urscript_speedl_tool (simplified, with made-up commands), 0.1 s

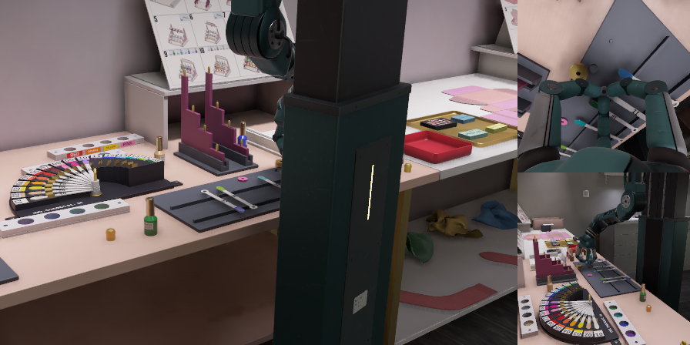R 103 531 1586, 3 100 8, 69 4 -72, 10, tips 0 -13 136, 12 7 137, -11 6 136. Base. Camera 564, 1 33 94, 100 -4 0

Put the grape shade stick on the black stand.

speedl(in_tool([-0.109, -0.044, -0.034, 0.02, -0.03, -0.68]), a=5)
rq_move(255)
set_thumb([0.000, 0.000, 0.000])
set_index([0.000, 0.000, 0.000])
set_middle([0.000, 0.000, 0.000])
set_base([0.000, 0.000, 0.00])
